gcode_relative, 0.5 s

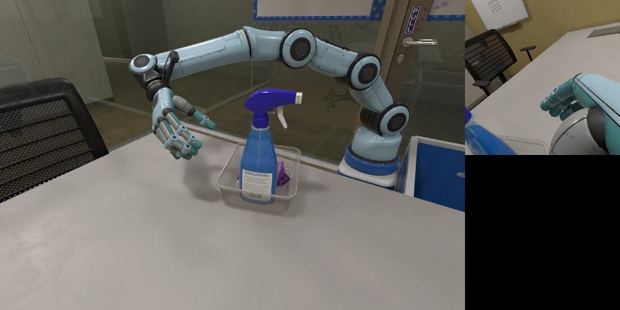R 599 644 184, -77 -29 -58, -36 93 1, 102, tips 17 -5 148, 25 115 150, 5 116 149, -15 116 145, -33 116 126. Camera 225 1054 443, 49 -71 -50, -83 -56 -2

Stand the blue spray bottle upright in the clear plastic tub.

M2
